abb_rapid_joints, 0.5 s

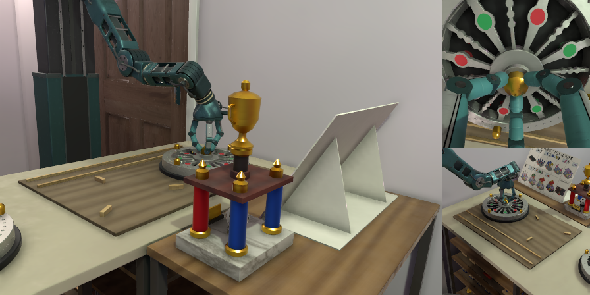R joints 3 35 57 39 -85 101, 587 43 77, 0 0 -100, -25 -97 0, 25, tips 0 -20 151, 17 10 151, -18 11 151. Torso joints 734. Base. Camera 1260 -828 353, -56 79 -24, 81 59 5
MoveAbsJ [3.1,35.5,57.3,39.4,-84.9,100.6], vmax, fine, tool0;
g_MoveTo 24.5;
Set_thumb [0.0,-20.4,151.4];
Set_index [17.3,10.0,151.4];
Set_middle [-18.5,10.7,151.3];
Set_torso [733.9];
Set_base [0.0,0.0,0.0];

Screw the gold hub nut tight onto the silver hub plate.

MoveAbsJ [2.0,30.4,66.8,34.5,-76.2,119.7], vmax, fine, tool0;
g_MoveTo 9.7;
Set_thumb [0.0,5.3,136.7];
Set_index [-13.7,-8.0,128.5];
Set_middle [12.4,-7.3,129.3];
